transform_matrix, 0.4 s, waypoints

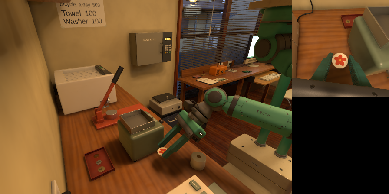R 592 -61 893, 66 -22 -72, -32 -95 0, 46. Camera 875 295 1332, -46 -78 -42, -86 51 -2
matrix: 0.678 -0.325 0.659 0.592 -0.235 -0.946 -0.225 -0.061 0.697 -0.002 -0.718 0.893; gripper: 0.046

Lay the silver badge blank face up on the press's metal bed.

matrix: 0.650 -0.395 0.649 0.576 -0.277 -0.919 -0.281 -0.065 0.707 0.003 -0.707 0.991; gripper: 0.042
